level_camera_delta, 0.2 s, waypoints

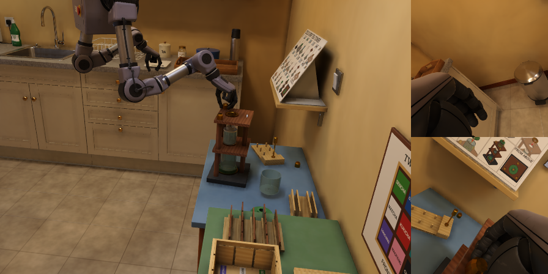R 111 489 1459, 0 100 2, 99 0 -11, 18, tips 15 30 124, 22 63 125, 5 62 125, -12 41 57, -28 40 52. L -280 472 2011, 0 100 6, -89 2 -45, 31, tips 15 -24 125, 23 -70 125, 5 -69 125, -11 -40 66, -27 -37 59. Base. Camera 792, 2 40 91, 100 -5 0

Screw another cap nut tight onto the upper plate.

R500500499498551501485t502517495i499493498m500495498r500502499l500501500 L501500499500500500501t500500500i500501500r500499500l500500499 B500500500
